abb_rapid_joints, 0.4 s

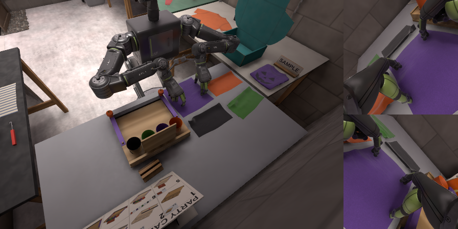R joints 89 42 -87 133 55 -83 77, 403 -79 27, 0 0 -100, 96 27 0, 90, tips 15 -6 124, 24 99 126, 6 99 125, -10 40 66, -21 39 59. L joints 74 42 -72 135 50 -95 73, 396 96 24, 0 1 -100, -98 20 0, 89, tips 15 6 125, 24 -99 126, 6 -99 125, -10 -40 66, -21 -39 59. Torso joints 238. Base. Camera 874 -416 725, -47 30 -83, 53 85 1
T_ROB_R: MoveAbsJ [88.7,41.6,-87.1,132.6,54.8,-83.0,76.7], vmax, fine, tool0;
T_ROB_R: g_MoveTo 90.5;
T_ROB_R: Set_thumb [14.6,-6.1,124.2];
T_ROB_R: Set_index [23.7,99.2,125.6];
T_ROB_R: Set_middle [6.3,99.5,125.1];
T_ROB_R: Set_ring [-10.1,39.9,65.8];
T_ROB_R: Set_little [-21.2,38.8,59.2];
T_ROB_L: MoveAbsJ [74.0,41.6,-72.3,135.1,49.9,-94.8,73.4], vmax, fine, tool0;
T_ROB_L: g_MoveTo 89.4;
T_ROB_L: Set_thumb [15.2,5.5,124.6];
T_ROB_L: Set_index [23.7,-98.6,125.9];
T_ROB_L: Set_middle [6.5,-99.0,125.4];
T_ROB_L: Set_ring [-9.8,-40.1,65.9];
T_ROB_L: Set_little [-21.2,-39.5,59.4];
Set_torso [238.3];
Set_base [0.0,0.0,0.0];

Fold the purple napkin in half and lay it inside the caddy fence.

T_ROB_R: MoveAbsJ [87.8,41.6,-87.7,132.7,53.5,-82.7,77.1], vmax, fine, tool0;
T_ROB_R: g_MoveTo 90.3;
T_ROB_R: Set_thumb [14.8,-6.0,124.0];
T_ROB_R: Set_index [23.6,99.4,125.5];
T_ROB_R: Set_middle [6.4,99.5,125.1];
T_ROB_R: Set_ring [-10.2,40.0,65.7];
T_ROB_R: Set_little [-20.9,38.7,59.1];
T_ROB_L: MoveAbsJ [72.8,41.8,-73.1,135.1,48.2,-94.1,73.4], vmax, fine, tool0;
T_ROB_L: g_MoveTo 89.0;
T_ROB_L: Set_thumb [15.3,5.4,124.7];
T_ROB_L: Set_index [23.6,-98.8,125.9];
T_ROB_L: Set_middle [5.8,-99.4,125.2];
T_ROB_L: Set_ring [-9.8,-40.6,65.8];
T_ROB_L: Set_little [-20.9,-39.5,59.4];
